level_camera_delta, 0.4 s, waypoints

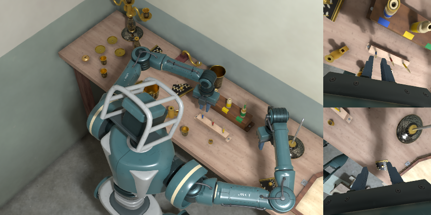R 403 1477 863, 1 100 0, 97 0 22, 49. L 169 1566 1115, 0 100 0, 87 0 -50, 20. Base. Camera 2559, -1 81 58, 100 2 0

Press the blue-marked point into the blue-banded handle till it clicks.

R500500500 L496547499500501500500 B500500500
